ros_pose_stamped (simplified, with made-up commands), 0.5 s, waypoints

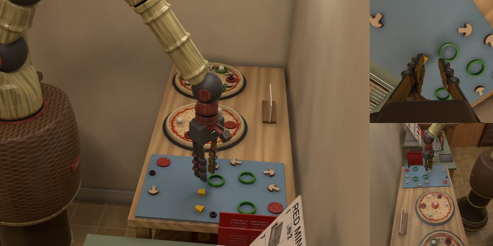R 620 -9 86, 0 1 -100, 61 80 1, 30. Base. Camera 827 -1168 1042, -19 81 -56, 97 22 0
pose: {position: {x: 0.6203, y: -0.0089, z: 0.0865}, orientation: {x: 0.320, y: 0.947, z: 0.004, w: 0.001}}
gripper: {position: 0.0298}
base: {forward: 0.0000, left: 0.0000, turn_left: 0.000}

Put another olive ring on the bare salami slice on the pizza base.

pose: {position: {x: 0.6585, y: -0.1054, z: 0.0630}, orientation: {x: 0.272, y: 0.962, z: 0.000, w: 0.004}}
